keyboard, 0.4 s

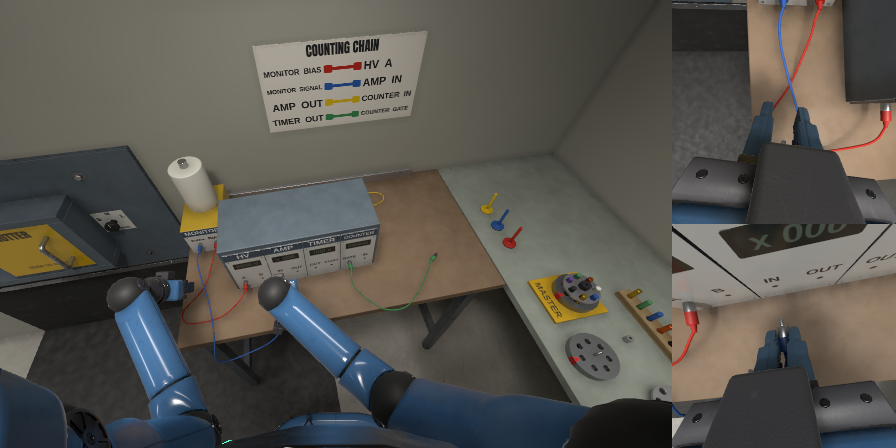R -163 803 384, -11 88 46, 98 1 22, 12. L -441 771 380, 0 86 50, 100 0 0, 26. Base. Head 0 52. Camera 876, -1 79 62, 100 1 0

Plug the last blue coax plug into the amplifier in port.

R> a2 r1 w9 x12
